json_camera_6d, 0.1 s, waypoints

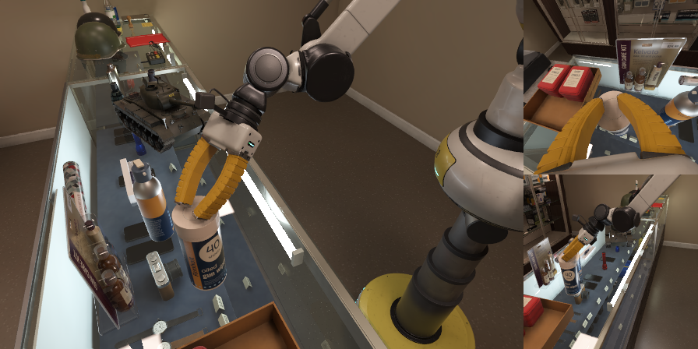R -118 59 510, -48 88 0, -75 -41 51, 27. Camera 570, -1 -78 -63
{"arm": {"position": [-0.118, 0.059, 0.510], "rotation": [-0.451, -0.247, -0.858, -0.755, -0.407, 0.514], "gripper": 0.027}}

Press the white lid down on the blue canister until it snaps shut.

{"arm": {"position": [-0.122, 0.076, 0.519], "rotation": [-0.458, -0.238, -0.857, -0.756, -0.402, 0.516], "gripper": 0.025}}
